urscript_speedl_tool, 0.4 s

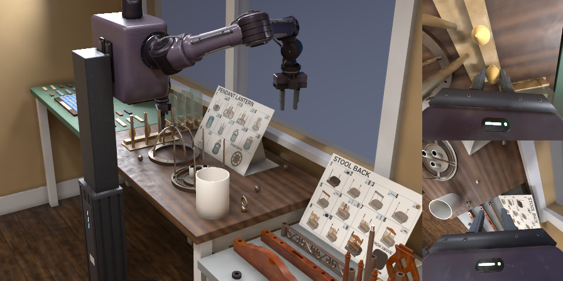R 280 624 1838, 0 100 0, 98 0 18, 38. L -236 927 2443, 0 100 0, -22 0 98, 31. Base. Camera 990, 0 38 92, 100 0 0

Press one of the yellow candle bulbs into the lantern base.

speedl(in_tool([0.000, 0.001, 0.000, 0.00, 0.00, 0.00]), a=5) # right
rq_move(168) # right
speedl(in_tool([-0.001, 0.000, -0.042, 0.01, 0.00, 0.00]), a=5) # left
rq_move(254) # left
set_base([0.000, 0.000, 0.000])
